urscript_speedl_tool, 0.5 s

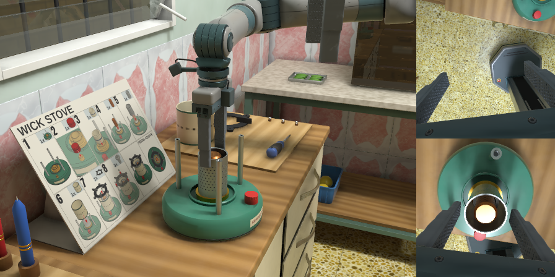R 11 443 987, 0 100 0, 37 0 93, 83. L 170 137 710, 0 100 0, 6 0 100, 128. Base. Camera 1455, 0 38 92, 100 0 0

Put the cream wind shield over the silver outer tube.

speedl(in_tool([0.071, 0.134, -0.104, 0.00, 0.01, 0.00]), a=5) # right
rq_move(0) # right
speedl(in_tool([0.000, -0.001, 0.000, 0.00, 0.00, 0.00]), a=5) # left
rq_move(0) # left
set_base([0.000, 0.000, 0.000])
